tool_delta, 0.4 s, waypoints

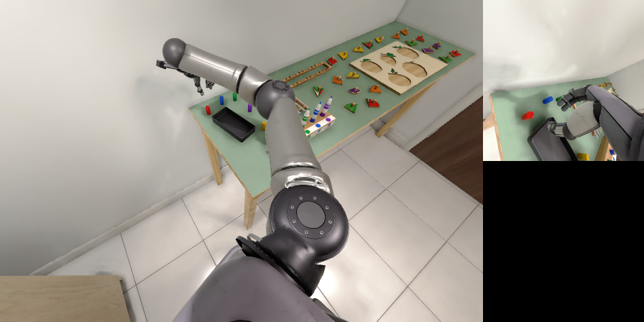R -133 445 586, 1 100 -1, 49 0 87, 31, tips 13 17 104, 20 61 105, 6 61 105, -8 34 55. Base. Head -48 58. Camera 580, 0 85 52, 100 0 0

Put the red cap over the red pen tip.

R516507573500501500501t500501500i500499500m500499500r500500500 B500500500 E500500
